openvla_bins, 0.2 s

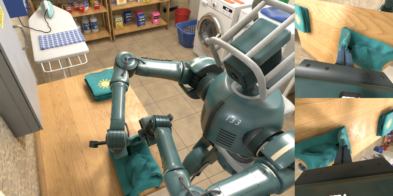R -123 194 934, -11 28 95, -34 -91 23, 3. L -17 161 972, -29 33 90, 36 91 -22, 3. Base. Camera 928, 0 -74 -68

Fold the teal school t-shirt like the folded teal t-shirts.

132 141 124 133 126 129 4 133 141 124 133 126 130 1 128 128 128
